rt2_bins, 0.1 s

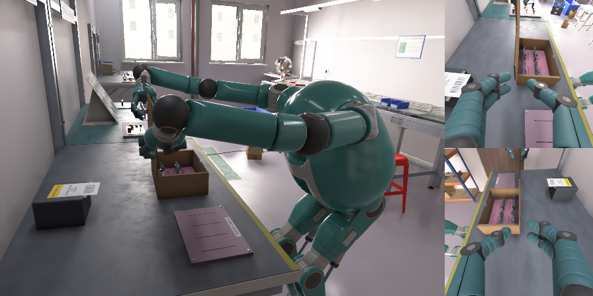R 657 -200 194, 0 82 -57, 100 0 1, 26, tips 0 -22 145, 12 21 146, -12 21 146. L 660 193 182, -2 -82 -58, -100 2 0, 26, tips 0 22 146, 12 -21 147, -12 -21 147. Base. Camera 758 954 440, -31 -90 -31, -95 32 4

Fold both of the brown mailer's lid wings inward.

0 128 129 126 128 128 127 203 128 128 128 128 128 128 128 128 128 129 126 127 128 128 128 203 128 128 128 128 128 128 128 128 128 128 128 128
